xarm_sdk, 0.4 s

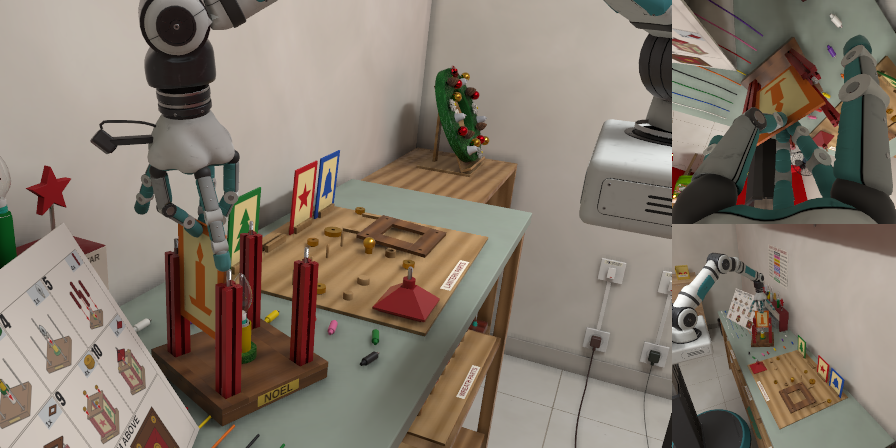R 595 359 240, 0 -18 -98, -38 -91 17, 0, tips 0 -7 145, 95 -31 143, 5 6 149, -6 6 147, -89 -29 145. Base. Camera 145 988 526, 37 -87 -34, -91 -41 6
arm.set_servo_cartesian([595.4, 359.1, 239.8, 170.4, -3.8, -22.3])
arm.set_gripper_position(0)
arm.move_thumb(0.0, -7.4, 145.0)
arm.move_index(95.3, -30.9, 142.8)
arm.move_middle(4.6, 5.6, 149.5)
arm.move_ring(-6.2, 6.2, 146.9)
arm.move_little(-89.5, -28.8, 145.1)
base.move(0.0, 0.0, 0.0)

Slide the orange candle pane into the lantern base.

arm.set_servo_cartesian([595.2, 359.3, 184.3, 170.5, -3.8, -22.3])
arm.set_gripper_position(108)
arm.move_thumb(-1.0, 13.7, 130.0)
arm.move_middle(-13.4, -20.3, 126.5)
arm.move_ring(9.6, -12.9, 128.6)
arm.move_little(-89.9, -29.0, 144.6)
base.move(-0.1, 0.0, 0.0)
